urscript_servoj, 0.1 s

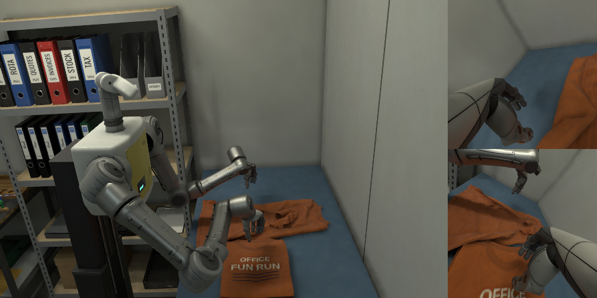R joints 48 27 -73 110 39 -58 24, 517 90 151, -1 0 -100, 39 92 0, 44, tips 14 21 134, 25 81 135, 6 81 135, -11 82 131. L joints 7 13 16 106 -19 -93 49, 498 539 142, -1 0 -100, -39 -92 1, 45, tips 14 -20 134, 25 -81 136, 6 -82 135, -11 -82 131. Torso joints 863. Base. Camera 584 -1156 1077, -11 91 -40, 99 9 -7
servoj([0.8411, 0.4660, -1.2704, 1.9213, 0.6734, -1.0113, 0.4193]) # right
rq_move(146) # right
set_thumb([0.014, 0.021, 0.134]) # right
set_index([0.025, 0.081, 0.135]) # right
set_middle([0.006, 0.081, 0.135]) # right
set_ring([-0.011, 0.082, 0.131]) # right
servoj([0.1287, 0.2187, 0.2824, 1.8498, -0.3261, -1.6182, 0.8500]) # left
rq_move(144) # left
set_thumb([0.014, -0.020, 0.134]) # left
set_index([0.025, -0.081, 0.136]) # left
set_middle([0.006, -0.082, 0.135]) # left
set_ring([-0.011, -0.082, 0.131]) # left
set_torso([0.863])
set_base([0.000, 0.000, 0.0000])

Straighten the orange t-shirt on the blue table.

servoj([0.8397, 0.4658, -1.2700, 1.9176, 0.6733, -1.0058, 0.4164]) # right
rq_move(145) # right
set_thumb([0.014, 0.020, 0.134]) # right
servoj([0.1302, 0.2188, 0.2819, 1.8454, -0.3262, -1.6158, 0.8514]) # left
set_index([0.024, -0.080, 0.136]) # left
set_base([-0.049, 0.000, 0.0000])
